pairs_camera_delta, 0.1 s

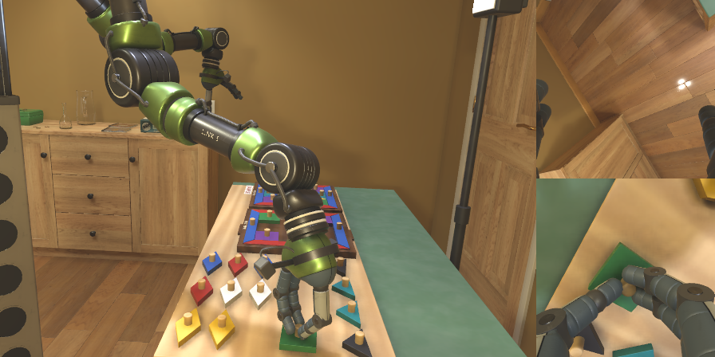R 47 219 682, -10 94 33, -57 -33 75, 3, tips 0 -11 145, 12 6 146, -12 12 147. L -159 -261 1645, 30 77 56, -63 60 -49, 126, tips 0 75 145, 12 -74 147, -12 -74 147. Base. Camera 427, 4 -97 -25

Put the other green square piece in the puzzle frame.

R: position x=+1 y=-15 z=-4 grip=-3 thumb thumb_x=+0 thumb_y=+2 thumb_z=-1 index index_x=+0 index_y=+0 index_z=+0 middle middle_x=+0 middle_y=-4 middle_z=-1 | L: rotation rx=+0.0 ry=+0.0 rz=-0.1 | base forward=+0 left=+0 turn_left=+0.0
